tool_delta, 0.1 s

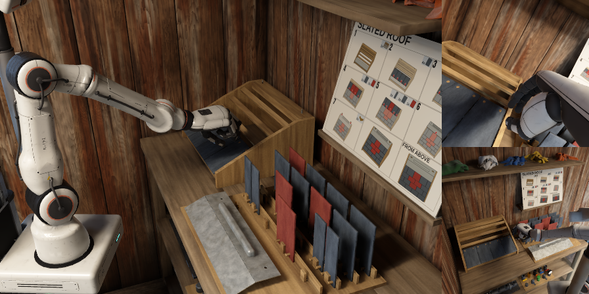R -12 739 1490, 37 87 32, 82 -47 32, 19, tips 21 46 176, 34 87 178, 9 87 177, -14 57 94, -30 55 84. Base. Camera 928, -2 46 89, 100 4 0

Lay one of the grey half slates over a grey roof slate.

R476518484511502500499t500500500m500501500r500500500l500500500 B500500500
